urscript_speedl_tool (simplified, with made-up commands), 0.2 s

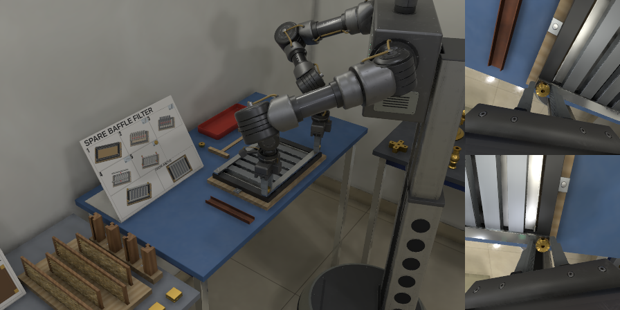R 318 1034 1660, 0 100 0, 29 0 96, 30. L 107 1034 1390, 0 100 1, 45 -1 89, 30. Base. Camera 1949, -1 54 84, 100 1 0

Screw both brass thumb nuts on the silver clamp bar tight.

right: speedl(in_tool([-0.004, -0.002, 0.001, -0.01, 0.00, -2.11]), a=5)
right: rq_move(186)
left: speedl(in_tool([0.000, -0.002, -0.002, 0.04, 0.00, -2.11]), a=5)
left: rq_move(186)
set_base([0.000, 0.000, 0.00])
